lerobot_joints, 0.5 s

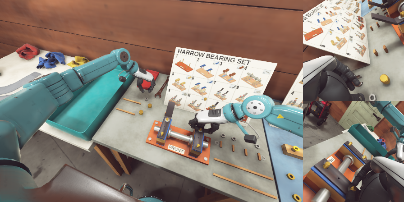R joints 81 36 -96 95 -77 44 137, 444 -62 79, 0 4 -100, 0 100 4, 6, tips 18 32 107, 18 61 107, 7 44 67. L joints 64 38 -60 66 89 -60 -45, 586 236 77, 0 0 -100, -52 85 1, 18, tips 15 -30 124, 21 -63 126, 4 -63 126. Torso joints 350. Base. Camera 126 28 564, 61 24 -75, 36 -93 0
{"right_j1.pos": 80.8, "right_j2.pos": 36.3, "right_j3.pos": -96.2, "right_j4.pos": 95.0, "right_j5.pos": -76.9, "right_j6.pos": 43.9, "right_j7.pos": 136.9, "right_grip.pos": 6, "right_thumb_x.pos": 17.8, "right_thumb_y.pos": 31.6, "right_thumb_z.pos": 106.6, "right_index_x.pos": 18.1, "right_index_y.pos": 60.6, "right_index_z.pos": 107.5, "right_middle_x.pos": 6.5, "right_middle_y.pos": 43.7, "right_middle_z.pos": 66.6, "left_j1.pos": 64.3, "left_j2.pos": 38.3, "left_j3.pos": -59.7, "left_j4.pos": 65.5, "left_j5.pos": 89.1, "left_j6.pos": -60.5, "left_j7.pos": -44.5, "left_grip.pos": 19, "left_thumb_x.pos": 15.4, "left_thumb_y.pos": -30.0, "left_thumb_z.pos": 123.9, "left_index_x.pos": 21.1, "left_index_y.pos": -63.4, "left_index_z.pos": 125.5, "left_middle_x.pos": 3.9, "left_middle_y.pos": -63.5, "left_middle_z.pos": 125.7, "t1.pos": 350.5, "forward.pos": 0.0, "left.pos": 0.0, "turn_left.pos": 0.0}

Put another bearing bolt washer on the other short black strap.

{"right_j1.pos": 62.0, "right_j2.pos": 34.5, "right_j3.pos": -69.9, "right_j4.pos": 95.2, "right_j5.pos": -92.3, "right_j6.pos": 60.3, "right_j7.pos": 139.0, "right_grip.pos": 3, "right_thumb_x.pos": 17.8, "right_thumb_y.pos": 33.6, "right_thumb_z.pos": 105.4, "right_index_x.pos": 19.1, "right_index_y.pos": 56.6, "right_index_z.pos": 106.5, "right_middle_x.pos": 6.5, "right_middle_y.pos": 44.7, "right_middle_z.pos": 65.6, "left_j1.pos": 64.3, "left_j2.pos": 38.4, "left_j3.pos": -59.7, "left_j4.pos": 65.7, "left_j5.pos": 89.1, "left_j6.pos": -60.5, "left_j7.pos": -44.4, "left_grip.pos": 19, "left_thumb_x.pos": 15.5, "left_thumb_y.pos": -29.9, "left_thumb_z.pos": 123.9, "left_index_x.pos": 21.1, "left_index_y.pos": -63.3, "left_index_z.pos": 124.9, "left_middle_x.pos": 3.9, "left_middle_y.pos": -63.6, "left_middle_z.pos": 124.9, "t1.pos": 350.1, "forward.pos": 0.0, "left.pos": 0.0, "turn_left.pos": 0.0}
